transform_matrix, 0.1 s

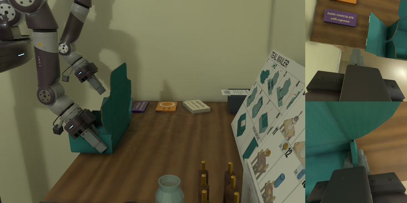R 482 -95 826, 66 -2 -75, -1 -100 2, 13. L 369 250 902, 59 0 -80, -2 -100 -2, 0. Base. Camera 768 -846 1225, -16 94 -31, 99 15 -4
right matrix: 0.752 -0.006 0.660 0.482 0.006 -1.000 -0.017 -0.095 0.660 0.016 -0.751 0.826; gripper: 0.013
left matrix: 0.805 -0.022 0.593 0.369 -0.026 -1.000 -0.001 0.250 0.593 -0.015 -0.805 0.902; gripper: 0.000
base: 0.000 0.000 0.000

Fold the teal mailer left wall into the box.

right matrix: 0.744 -0.009 0.668 0.483 0.000 -1.000 -0.013 -0.094 0.668 0.010 -0.744 0.825; gripper: 0.006
left matrix: 0.751 -0.012 0.660 0.378 -0.018 -1.000 0.002 0.252 0.660 -0.013 -0.751 0.866
